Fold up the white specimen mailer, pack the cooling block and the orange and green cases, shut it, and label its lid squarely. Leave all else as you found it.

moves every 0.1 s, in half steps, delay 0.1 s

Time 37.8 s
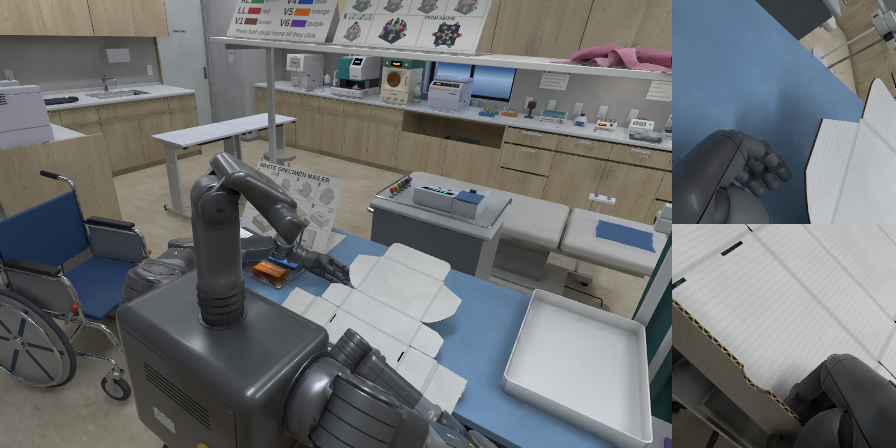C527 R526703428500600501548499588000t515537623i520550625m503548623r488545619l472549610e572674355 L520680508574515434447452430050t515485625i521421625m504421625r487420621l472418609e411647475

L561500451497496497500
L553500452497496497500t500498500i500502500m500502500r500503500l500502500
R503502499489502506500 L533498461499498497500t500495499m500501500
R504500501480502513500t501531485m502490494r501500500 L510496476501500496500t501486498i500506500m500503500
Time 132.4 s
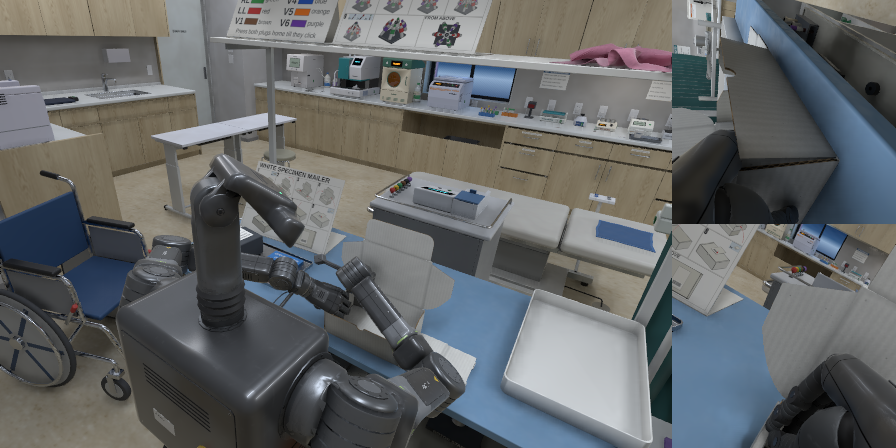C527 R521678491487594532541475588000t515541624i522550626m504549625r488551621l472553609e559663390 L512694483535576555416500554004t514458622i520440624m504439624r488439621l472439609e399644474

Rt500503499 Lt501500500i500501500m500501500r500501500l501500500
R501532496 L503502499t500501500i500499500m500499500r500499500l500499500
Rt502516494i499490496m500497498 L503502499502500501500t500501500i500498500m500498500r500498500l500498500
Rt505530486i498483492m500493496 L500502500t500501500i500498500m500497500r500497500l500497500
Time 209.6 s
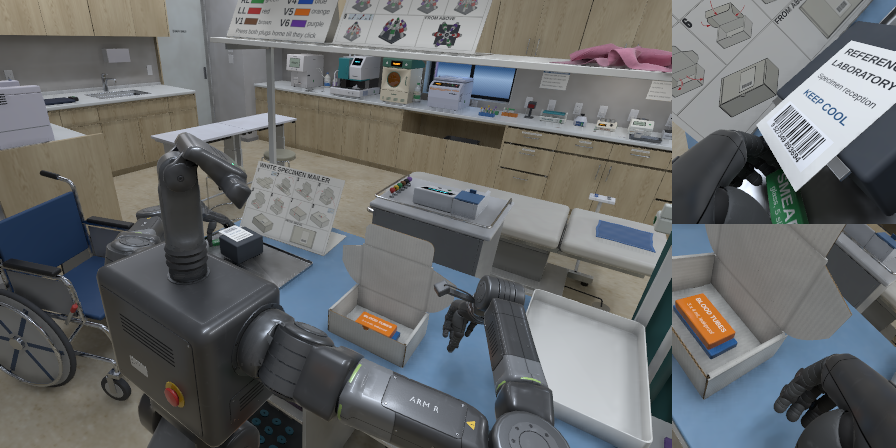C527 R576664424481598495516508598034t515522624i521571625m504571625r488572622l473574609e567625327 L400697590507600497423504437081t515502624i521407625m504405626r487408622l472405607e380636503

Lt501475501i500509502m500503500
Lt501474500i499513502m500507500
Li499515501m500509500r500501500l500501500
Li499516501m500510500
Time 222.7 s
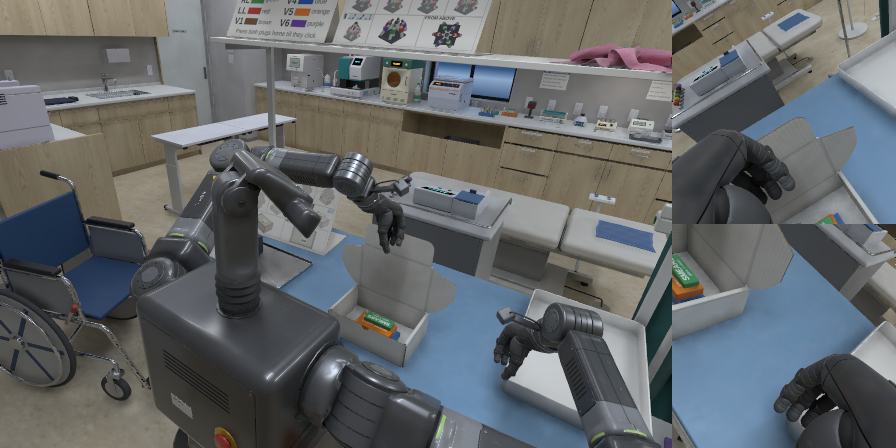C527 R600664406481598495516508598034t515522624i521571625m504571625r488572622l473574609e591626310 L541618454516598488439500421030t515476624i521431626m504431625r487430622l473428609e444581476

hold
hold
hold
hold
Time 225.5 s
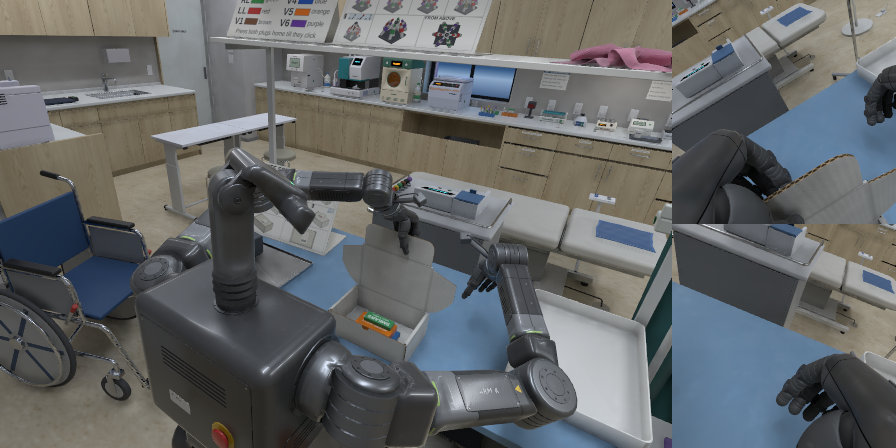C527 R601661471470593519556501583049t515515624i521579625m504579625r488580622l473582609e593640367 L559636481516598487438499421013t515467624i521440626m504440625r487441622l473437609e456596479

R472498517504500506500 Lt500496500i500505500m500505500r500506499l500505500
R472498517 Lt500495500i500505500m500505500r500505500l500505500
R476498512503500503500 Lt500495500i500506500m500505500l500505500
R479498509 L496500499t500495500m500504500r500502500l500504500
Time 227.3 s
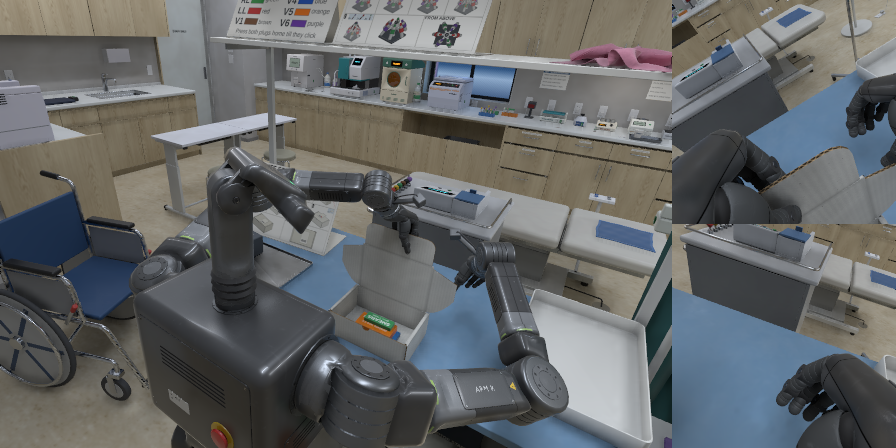C527 R594661476466591522556501583049t515515624i521579625m504579625r488580622l473582609e591642370 L559637482516598487438500421000t516460624i522448625m505448624r487450622l473451609e456596479

R486498481503500503500 Lr501507496
R475498466504500506500
R468498455507500509500
R466498456509498510500
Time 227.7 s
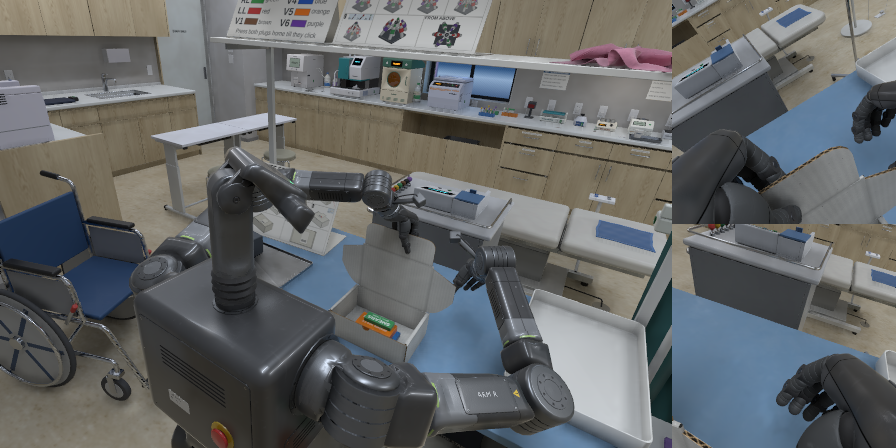C527 R591661472464590524556501583049t515515624i521579625m504579625r488580622l473582609e592643366 L559637482516598487438500421000t516460624i522448625m505448624r487450622l473451609e456596479

R460498465510494513500
R454500475509488514500
R449500486510482517500t499497500
R448498496510478519500t500496500
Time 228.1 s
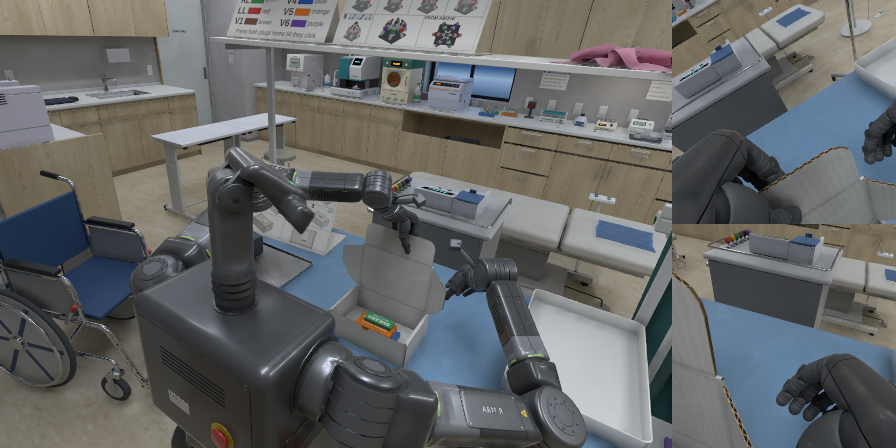C527 R584660466455585527552500585047t515517624i521579625m504579625r488580622l473582609e593646357 L558637481516598487438500422000t516460624i522448625m505448624r487450622l473451609e456596479

R447496504510476519500
R448494512508478518500t502498501i500497500m500497500r500497500l499498500 Lm500508496l502501499
R460496514507484516500t502505500m500498500l499497500
R471496512506490513500t503514498i500493499m500497499
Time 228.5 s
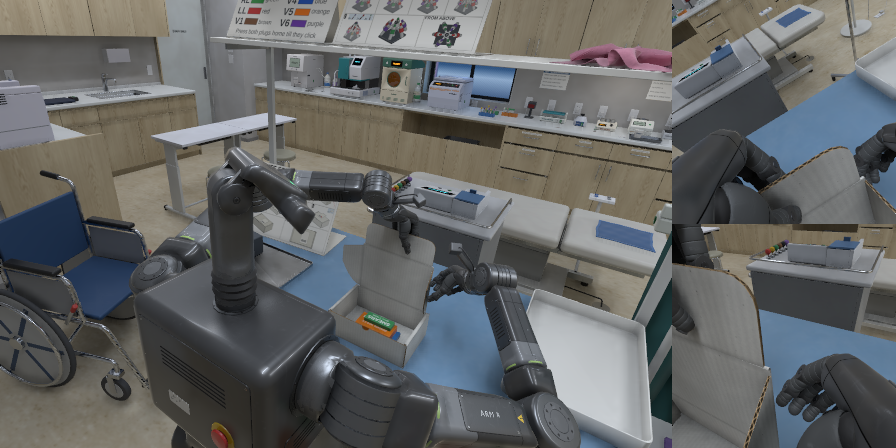C527 R574660466441577524539501592046t513516624i521577625m504578625r488578622l473581609e592649357 L559637481516598487438500422000t516460624i522448625m505448624r487450622l473450609e456596479

R482496512504494510500t504523495i500490498m500495498l500499500
R486496509505496509500t502497500i500501500m500499500 Lt504466481r502507496l501500500
R487498510503496508500t502489502i500505501m500501501
R486498507503498508500t502485502i500506501
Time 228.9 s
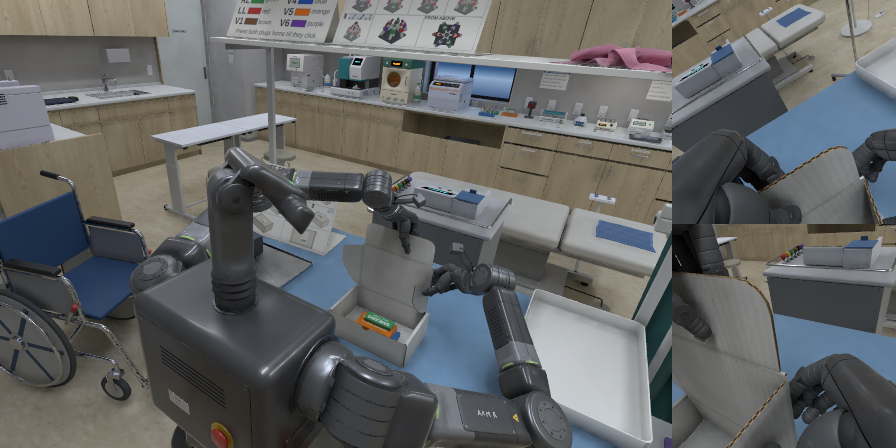C527 R571660468435572524534500594034t513525623i521573625m504575625r488577622l472579609e591652360 L559637482516598487438500421000t516460624i522448625m504448624r487450621l474450609e456596479

R488498508501498507500t503491501i500502500
R489498506503498508500t502498500i500497500m500497500r500497500l500498500 Ll499500500
R489498506503500508500t502501500i500491500m500495500r500494500l500492500
R489498506503502510500t501502500i500490500m500495500l500490500
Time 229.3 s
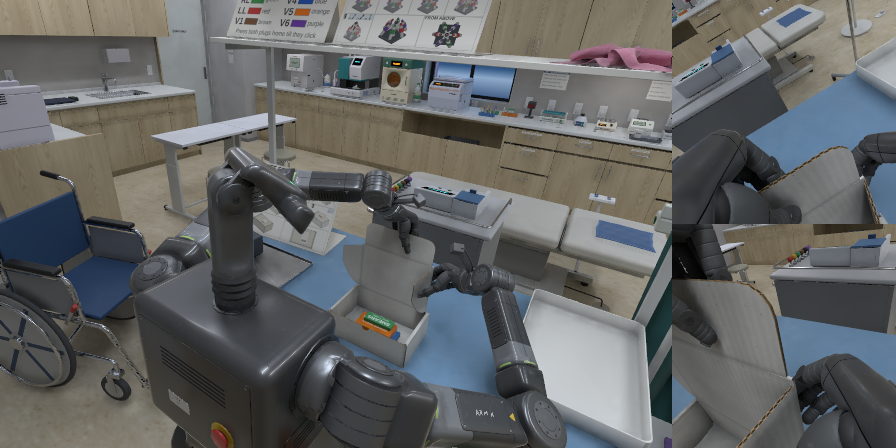C527 R569659470430568524533501595044t514514624i521573625m504573625r488574622l472576609e589654361 L559637482516598487438500421000t516460624i522448625m504448624r488450621l473450609e456596479

R488496508504504510500i500495500m500495500r500494500l500495500
R487496510504504510500i500499500m500498500r500494500l500497500
R487496510506506513500t503517498i500493498m500497499r500495500l500497500
R490496509506510513500t504527495i500488497m500496498
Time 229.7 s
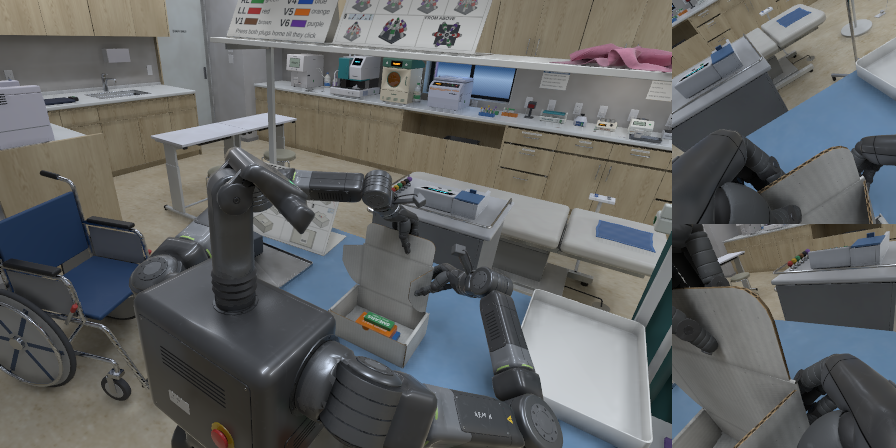C527 R567659472426562527535501594037t513516624i521568625m504569625r488567622l472569609e588656361 L558637482516598487438500421000t516460624i522448625m504448625r488450621l473450609e456596479

R493496508506512513500t504521496i500490497
R493494506504512510500t502515497i500486497m500494499r500495500l500495500
R493494506504512510500i500485496m500494499r500494500l500494500
R493492506507514509500t500509498i499485496m500494500r500494500l500495500e500504489
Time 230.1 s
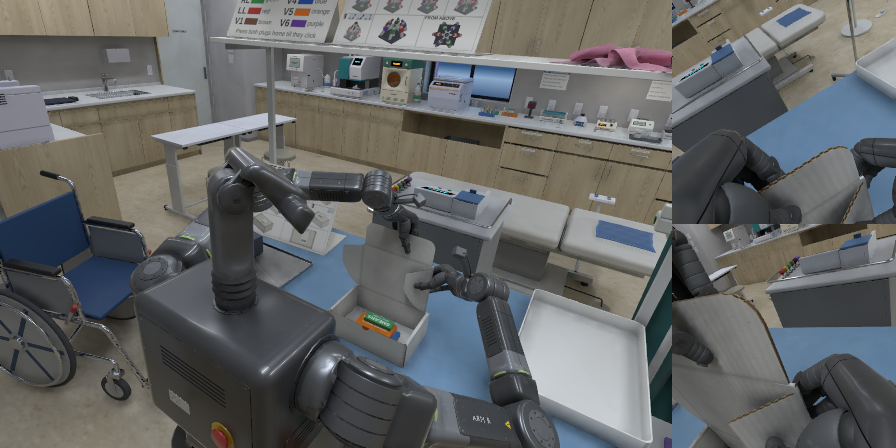C527 R567659473424555535542501591011t515535622i521560624m504562623r488562622l472563609e588658360 L558637481516598487438500421000t516460624i522448625m504448624r488450621l473450609e456596479

R493492506505512509500t501511497i499486496m500495500r500495500l500495500
R494492504504510506500t501512496i499487496m500495499r500496500l500496500
Rt502513496i500487496m500495499r500496500l500496500
Rt503516494i500485495m500495499r500496500l500496500
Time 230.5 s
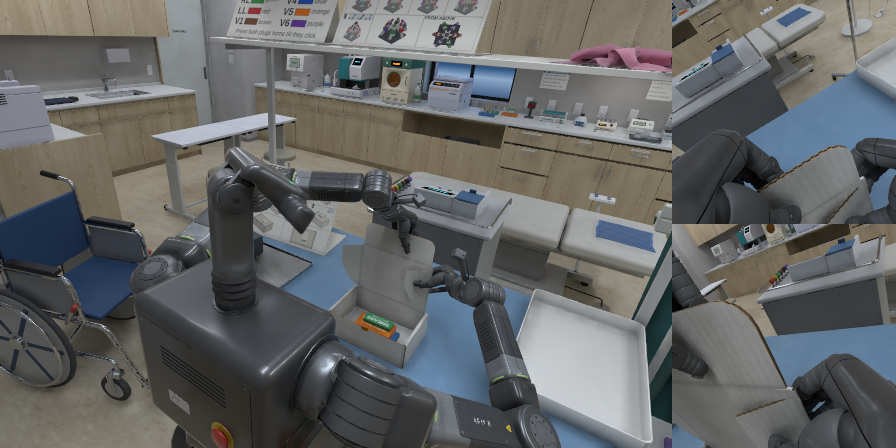C527 R566658474424551541548501588004t514537622i520555624m504556623r488557622l472559609e588658358 L558637482516598487438500421000t516460624i522448625m504448624r488450621l473450609e456596479

R494494500502500501500t503518493i500484494m500494499r500496499l500496500
R494494500t503521492i499482492m500493498r500496499l500496500
Rt503523491i499481492m501493498r501495498
Rt504524490i498480491m501492497r501495498l500497500
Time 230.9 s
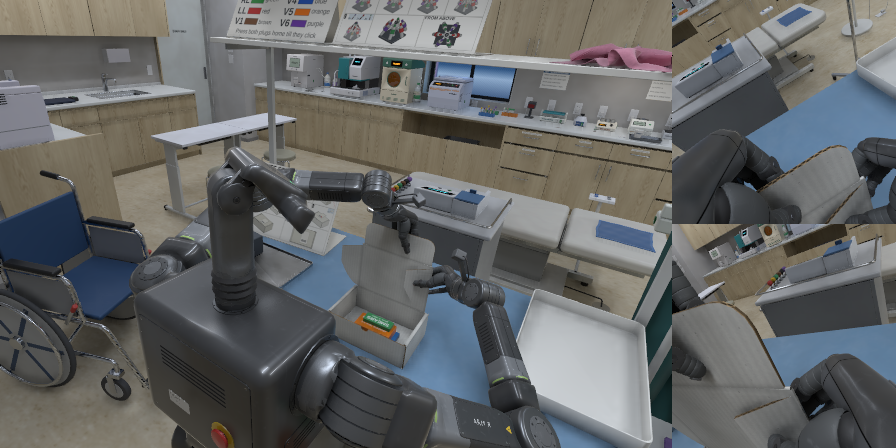C527 R567658475424550542549501587002t514537622i520554625m504554624r487554622l472553610e587659358 L558637482516598487438499421000t516460624i522448625m504448624r488450621l473450609e456596479

Rt504526489i500479491m501491497r501495498
Rt505527488i502478490m500490496l500498500
Rt505529487m500490495
Rt505530486i500477489 Lm500507497l500501500
Rt505531485l501498499
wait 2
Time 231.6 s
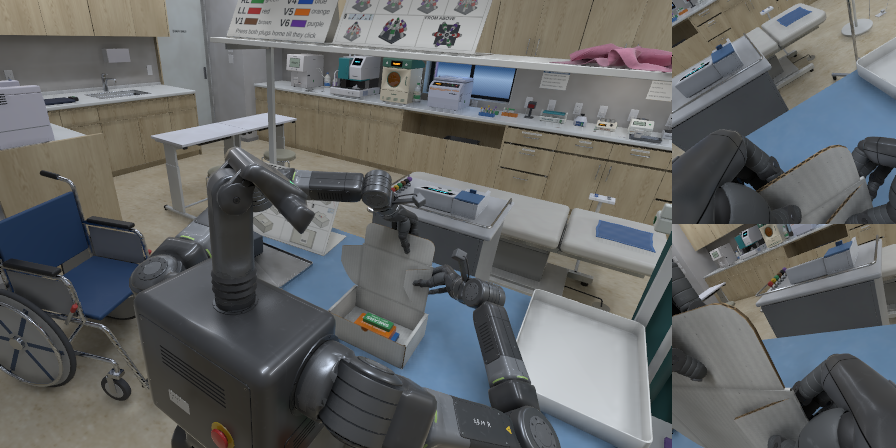C527 R567658475424550542549501587002t513536623i519554625m503553624r488552622l472551609e587659358 L558637482516598487438499421000t516460624i522448625m504448625r488450621l473450609e456596479

R495496507497498503500t502517494i500488495m501495497r500498499l500499500
R497498512492498503500t500501500i500499500m500499500r500501500l500501500
R497498514492496503500t500499500i500501500m500501500
R496498511495496502500i500502500m500502500r500502500l500502500
R497498507496496500500t501501499i500503500m500503500r500503500l500503500 Lt504467482l501502499
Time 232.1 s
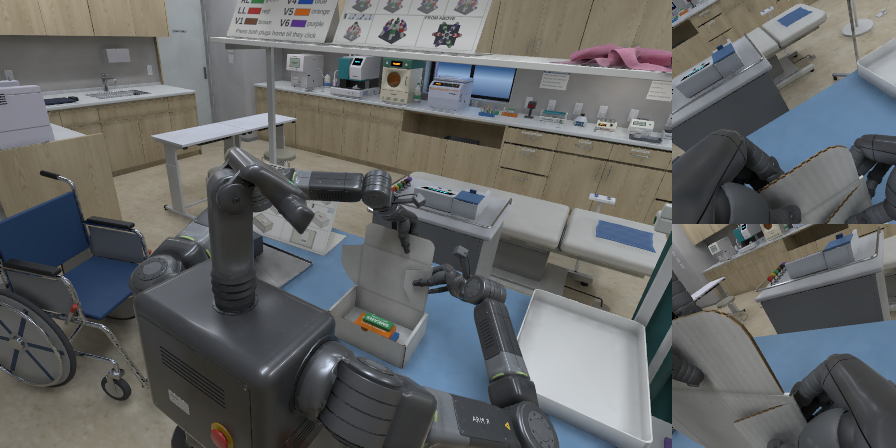C527 R567658476423549540548505588006t512533624i519554625m503553624r488553622l473551609e587658360 L558637482516598487438500421000t516459623i522447625m504448625r488450621l473450609e456596479

R499498502496496499500t501501499i500504500m500504500r500503500l500504500
R498496499498494495500t502495500i500511500m500510501r500508500l500510500
R499496497498494495500t503488500i501515500m500514501r500513500l500516500
R500496496497494492500t504481500i501518500m500515500r500516500l499519500
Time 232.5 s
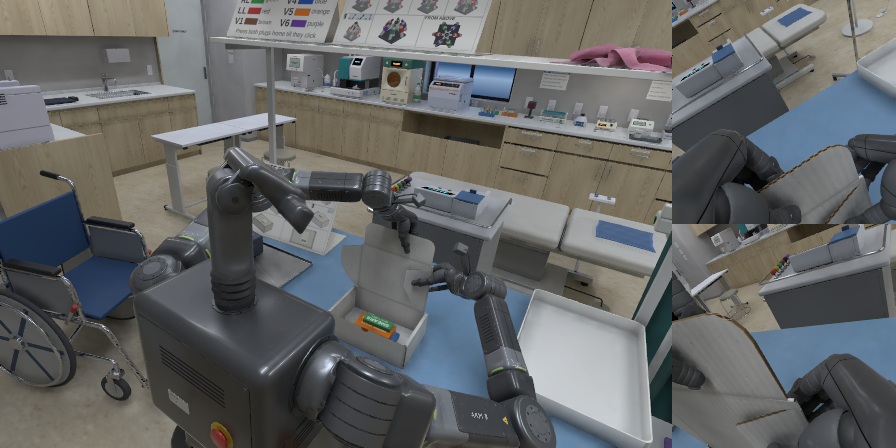C527 R566658476421551536545506589015t512529623i519559625m503559624r488558622l473557609e587657362 L558637482516598487438500421000t516459623i522447625m504448625r488450621l473451609e456596479

R499496493497494492500t504483500i501512500m500512500l500514500
R499494491496494490500t503489500r500509500l500510500
R499494491495494491500
R499494491496494490500t501499500
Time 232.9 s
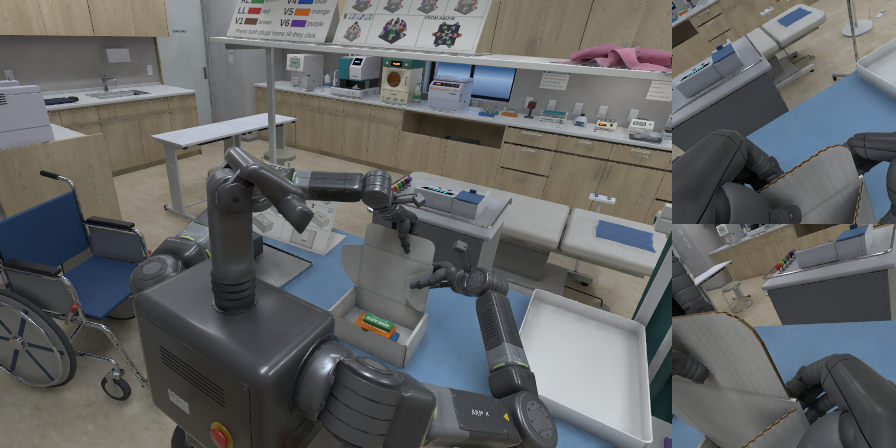C527 R567657475423556531541506591054t516507624i521577625m503576625r488575622l472578610e588655363 L558637482516598487438500421000t516459624i522447625m504448625r488450621l473451609e456596479

R499494491496496490500t500497500i500505500m501506500r500506500l500506500 Lt502474488i498516493m501506498r501505497l501500500
R504492491494498487500 Lt500491497i499506498m500502499r500502499l501500500
R506492490494498487500t499499500 L499502497499500502500t499500500i499500500m500499500r500499500l500499500
R510490487493498484500t499501500 L498500499497498503500t499501500i498498500m500498500r500498500l499499500
